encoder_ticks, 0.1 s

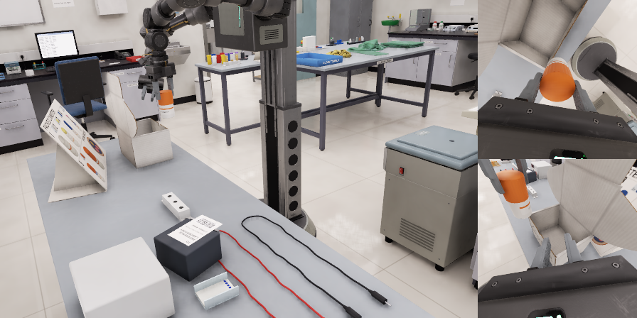R joints 68 46 -110 113 5 -16 -129, 526 -95 222, 48 75 -46, 88 -41 25, 28. L joints 102 9 -115 97 -66 9 -72, 506 82 260, -1 0 -100, -94 -35 1, 58. Torso joints 886. Base. Camera 984 1519 580, -45 -81 -38, -86 51 -6
2826,2570,801,3330,2106,1862,584,28,3203,2149,742,3155,1296,2149,1231,58,886,0,0,2048

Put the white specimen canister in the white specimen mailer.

2983,2553,812,3264,1881,1965,806,28,3201,2064,697,2984,1329,2216,1061,48,887,0,0,2048
